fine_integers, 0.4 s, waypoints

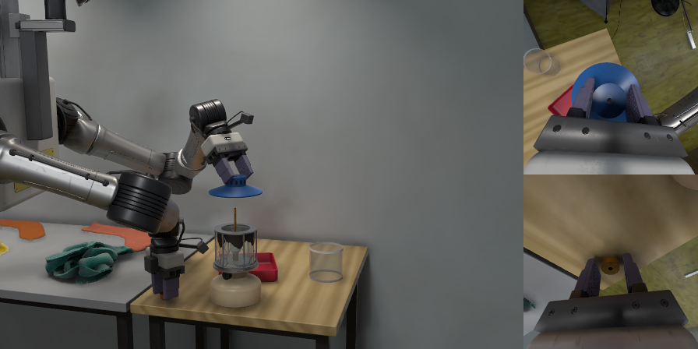R 367 63 23, 0 0 -100, 71 -71 0, 38. L 540 108 304, 47 -42 -78, -67 -74 0, 49. Base. Camera 718 -1336 562, -8 98 -18, 100 8 -1
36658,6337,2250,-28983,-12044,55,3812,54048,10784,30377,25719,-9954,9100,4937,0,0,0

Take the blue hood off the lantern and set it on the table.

39494,6151,13880,-28320,-12361,-1294,3112,52636,24683,25635,27539,-6398,9762,3963,6,-4,1
